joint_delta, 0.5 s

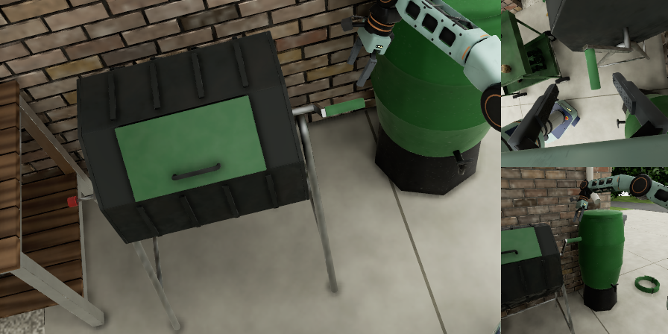R joints 30 60 14 34 18 87 -66, 744 -223 1095, 19 47 -87, 69 -69 -22, 80. Torso joints 146. Camera 285 617 2355, 37 -33 -87, -82 -55 -15

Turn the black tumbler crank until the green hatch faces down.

R499498494507506496496500 T455
